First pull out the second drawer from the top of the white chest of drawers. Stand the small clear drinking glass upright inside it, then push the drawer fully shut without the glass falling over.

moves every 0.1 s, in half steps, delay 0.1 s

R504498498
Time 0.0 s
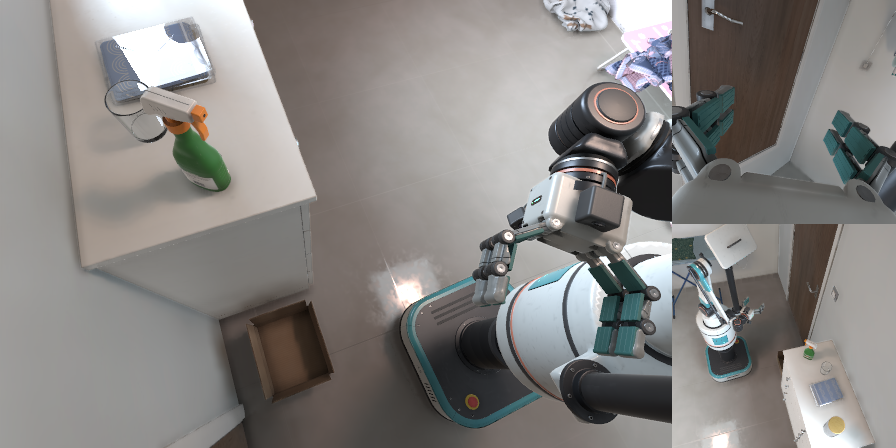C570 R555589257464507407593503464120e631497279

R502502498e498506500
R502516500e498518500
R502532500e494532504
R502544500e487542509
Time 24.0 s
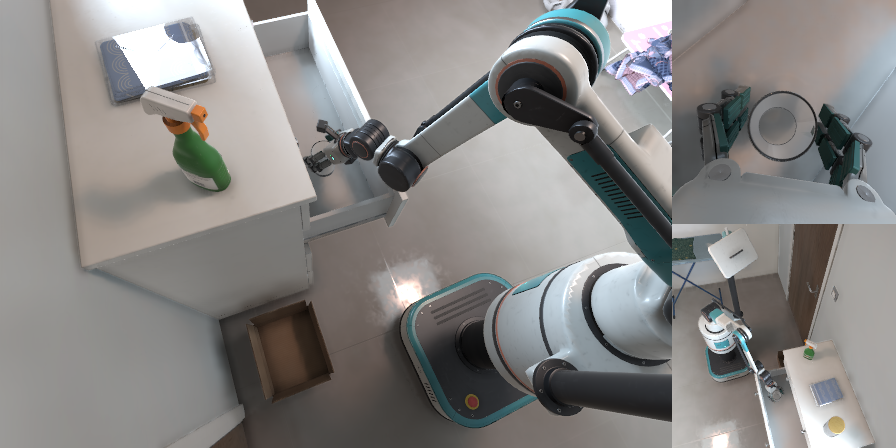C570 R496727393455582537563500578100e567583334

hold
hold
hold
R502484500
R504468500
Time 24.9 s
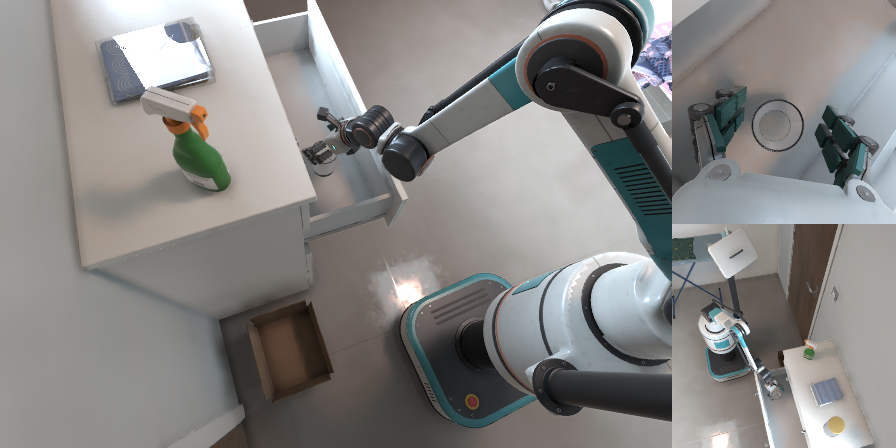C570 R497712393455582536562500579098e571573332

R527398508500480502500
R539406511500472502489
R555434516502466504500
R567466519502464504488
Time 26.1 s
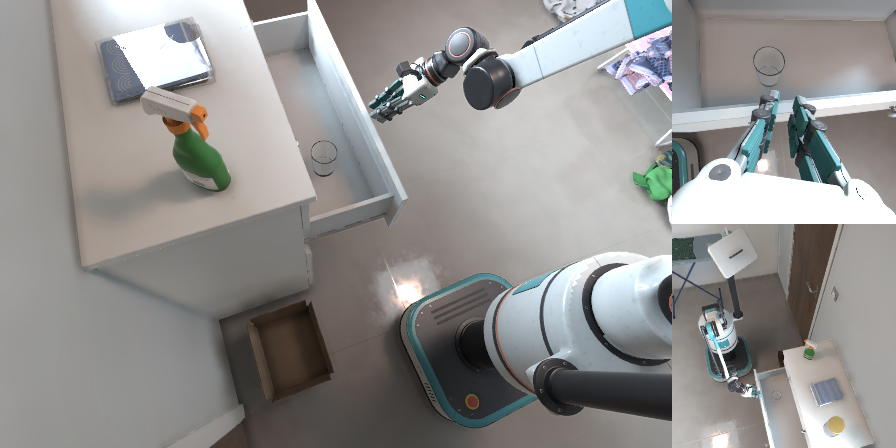C570 R537691405439579495492500600009e605554345

R549544514500468500500
R526572506500472500500
R504584498500480500500
R491578491500488500500
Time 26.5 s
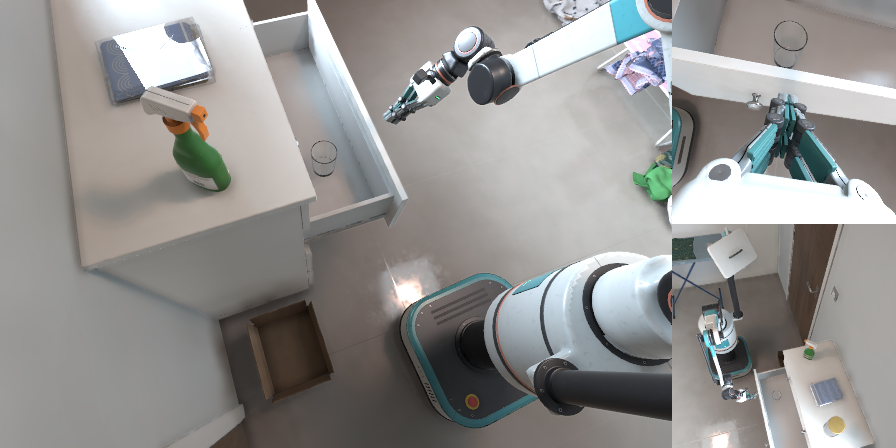C570 R546703407441579481469500595000e609564354

R477548486500492500500
R469518486
R465502485
R459498483
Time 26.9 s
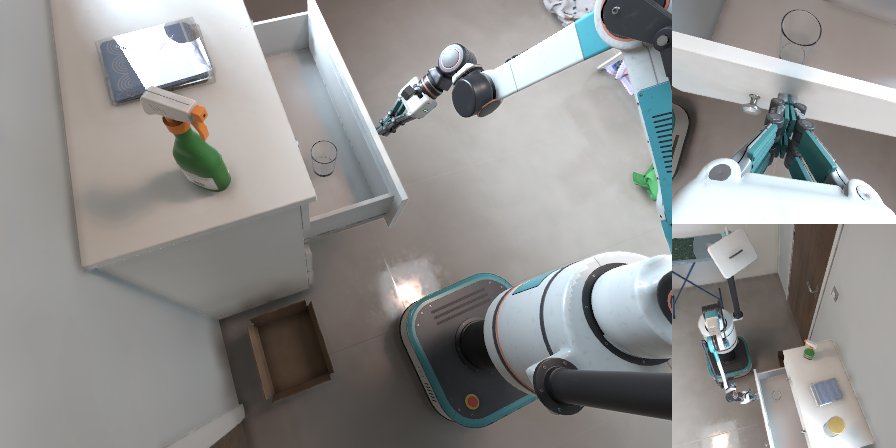C570 R540712405442578478464500593000e604575358

R447498480
R420498470
R401498462
R395498460500500502500
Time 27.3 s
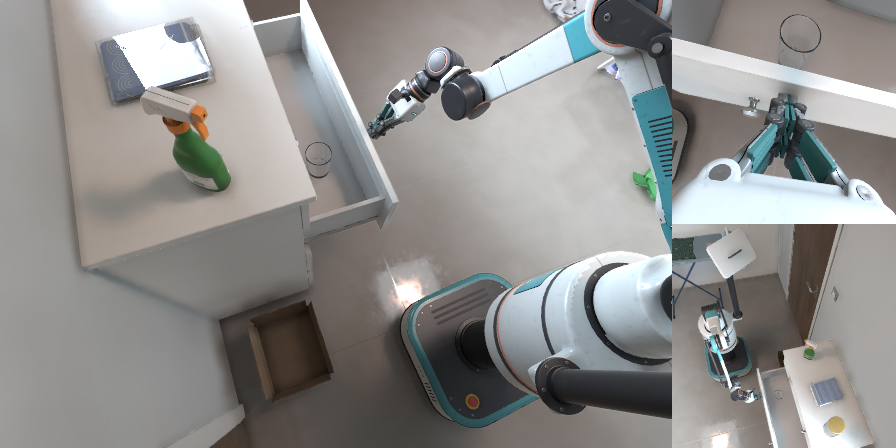C570 R531712401443579478465500594000e599575356

R395498460
R399498460
R401498462
R401498462
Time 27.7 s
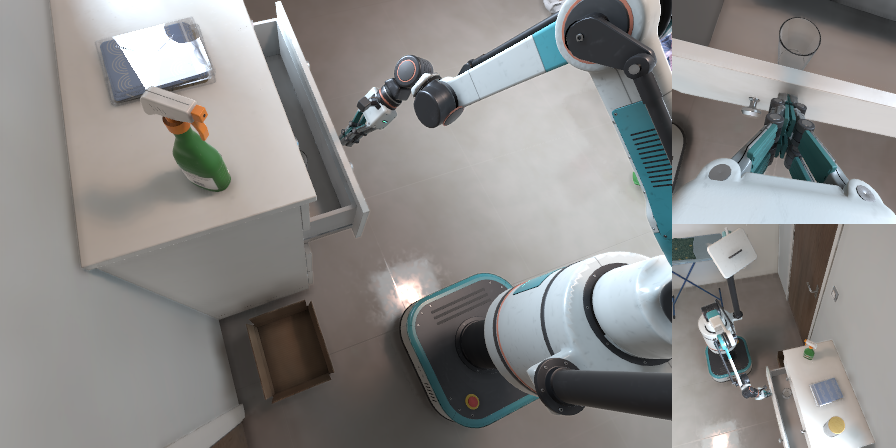C570 R512712394444580478465500594000e589576350

R399498460
R399500460
R403500463
R408498465
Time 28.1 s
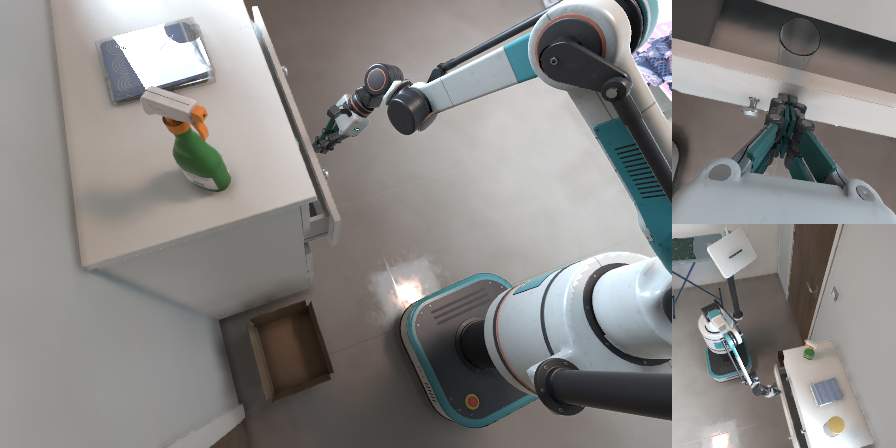C570 R494712388443579478465501594000e580579345

R418498468
R428498470
R442498476
R449498480
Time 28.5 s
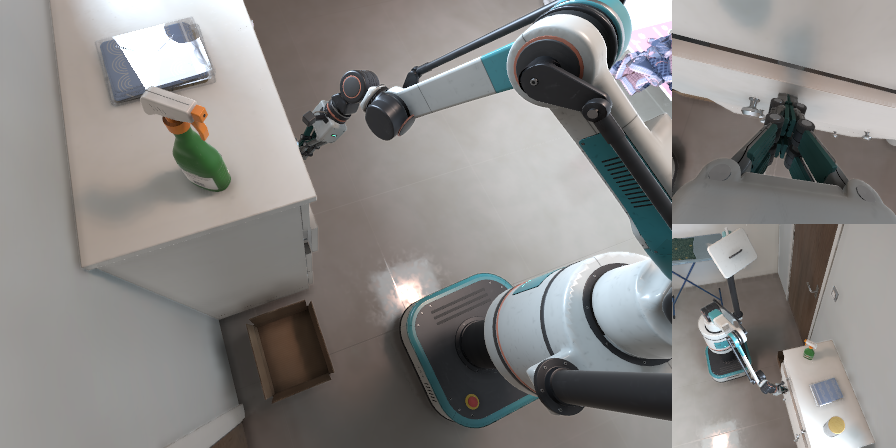C570 R481712383443580478465501594000e574582340

R461498485
R473498488
hold
hold
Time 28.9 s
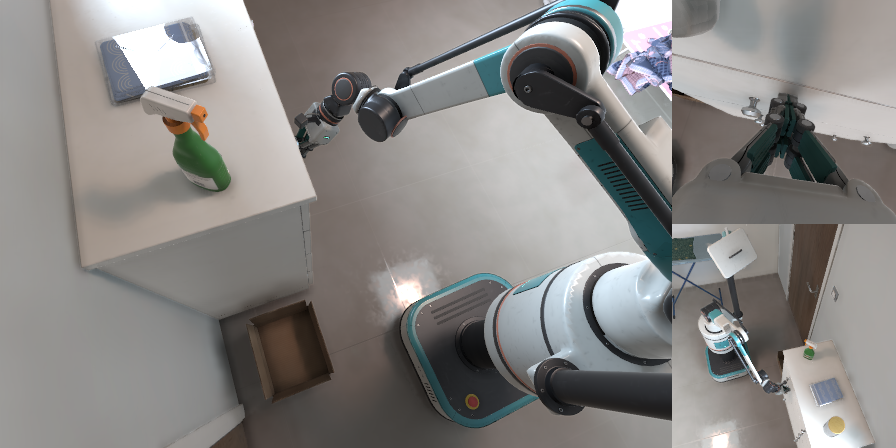C570 R478712381444580478464500593000e572583339

R488496493
R502492500500500504530
R531478510
R561462521500500502540
R576450528500500502540
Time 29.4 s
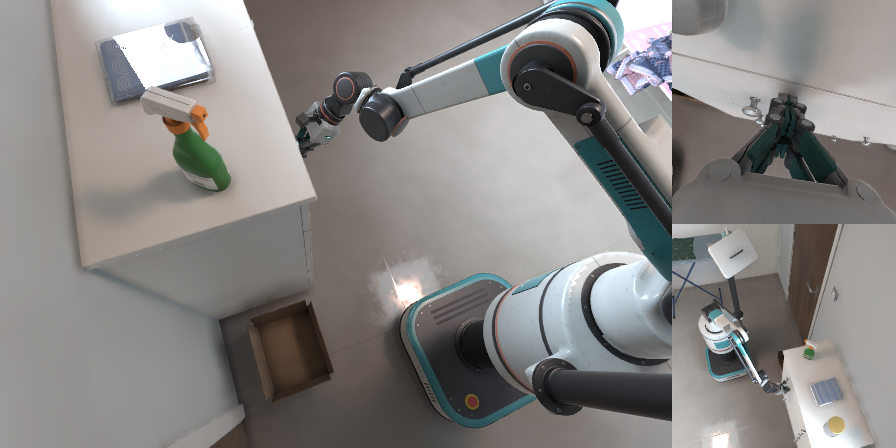C570 R479711382443579478464500593000e573581339

R570448527500500502540
R551460520500500500540
R531474510500500500540
R512488503500500500540
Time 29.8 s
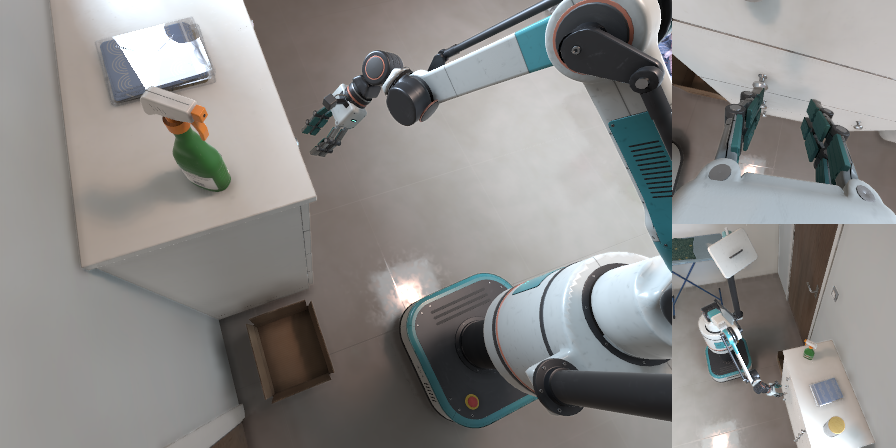C570 R494701388442579478464500593068e582571342

R502494498500500500529
hold
hold
R502496500
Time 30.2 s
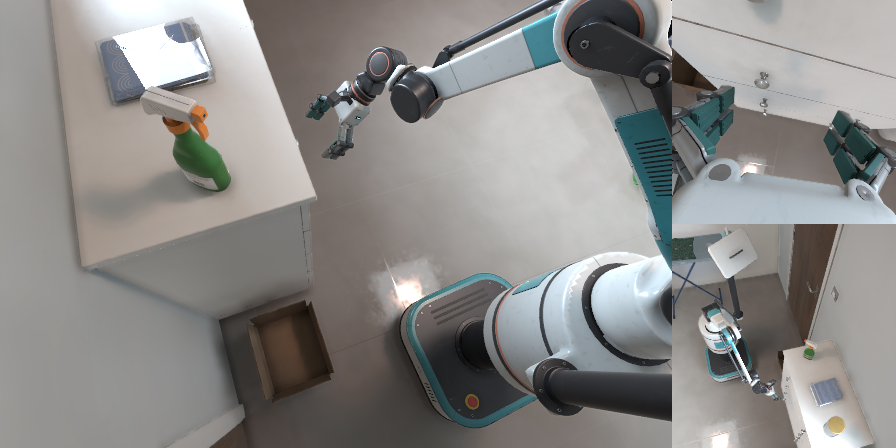C570 R495700388442579478464500593120e583569342

hold
hold
hold
hold
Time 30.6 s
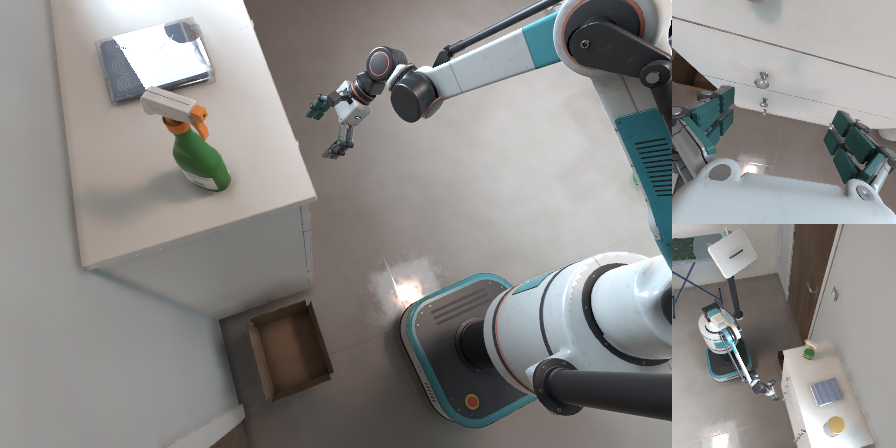C570 R495700388442579478464500593120e583569342

hold
hold
hold
hold
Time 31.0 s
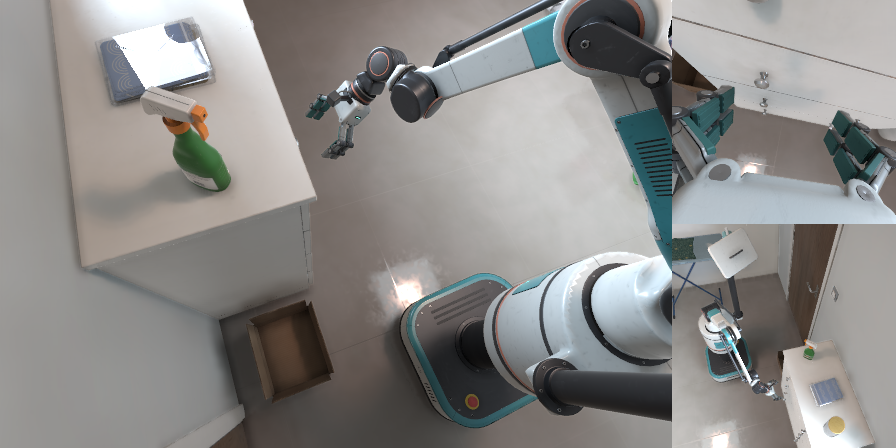C570 R495700388442579478464500593120e583569342

done
